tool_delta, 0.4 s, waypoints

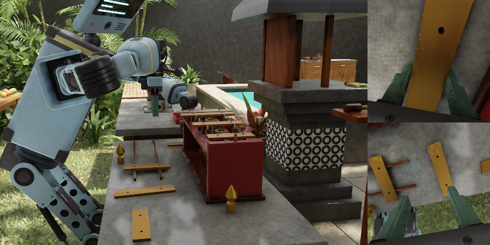R -101 226 1208, 0 100 0, 14 0 -99, 54. L 23 491 1760, 0 100 0, 14 0 -99, 48. Base. Camera 506, 0 22 98, 100 1 0

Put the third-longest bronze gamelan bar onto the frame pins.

R499500500500500500500 L501501414500501500490 B500500500
